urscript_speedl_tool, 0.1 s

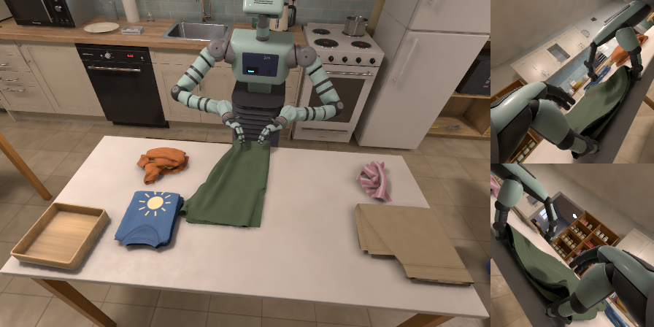R -6 753 924, 25 75 -61, 28 -66 -69, 65, tips 14 -2 104, 18 75 105, 3 76 105. L 103 752 917, -41 75 -53, 46 67 59, 64, tips 15 2 104, 18 -75 105, 3 -75 105. Base. Camera 1610, 2 70 72, 100 -2 0

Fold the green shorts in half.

speedl(in_tool([-0.020, 0.028, 0.014, 0.00, 0.00, 0.00]), a=5) # right
rq_move(91) # right
set_thumb([-0.003, 0.011, -0.005]) # right
set_index([0.000, 0.000, 0.000]) # right
set_middle([0.000, 0.000, 0.000]) # right
speedl(in_tool([-0.014, -0.020, 0.018, 0.00, 0.00, 0.00]), a=5) # left
rq_move(69) # left
set_thumb([0.000, 0.000, 0.000]) # left
set_index([0.000, 0.000, 0.000]) # left
set_middle([0.000, 0.000, 0.000]) # left
set_base([0.000, 0.000, 0.00])
